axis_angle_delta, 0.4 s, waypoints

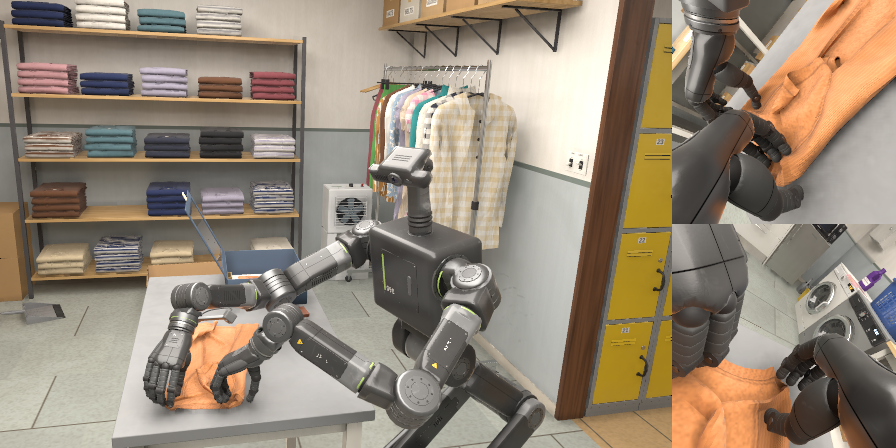R 713 2 22, 16 9 -98, 57 80 16, 36, tips 16 21 124, 21 72 125, 4 72 126, -13 73 121, -28 75 109. L 582 57 17, 0 0 -100, -76 65 0, 36, tips 15 -21 124, 20 -72 125, 4 -72 125, -13 -72 122, -28 -74 109. Base. Camera 982 1107 713, -50 -83 -26, -86 51 4

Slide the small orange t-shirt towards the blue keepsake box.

right position: 0.5 -0.2 0.0; rotation: 0.58 -0.81 0.07 0.2; gripper: 3.6; thumb: -0.2 0.0 0.0; index: 0.0 0.0 0.0; middle: 0.0 0.0 0.0; ring: 0.0 0.0 0.0; little: 0.0 0.0 0.0
left position: 0.0 0.0 -0.2; rotation: 0.81 0.57 0.09 0.3; gripper: 3.6; thumb: 0.0 0.0 0.0; index: 0.1 0.1 0.1; middle: 0.0 -0.1 0.0; ring: 0.0 0.0 0.0; little: 0.0 0.0 0.0
base: 0.0 0.0 0.0
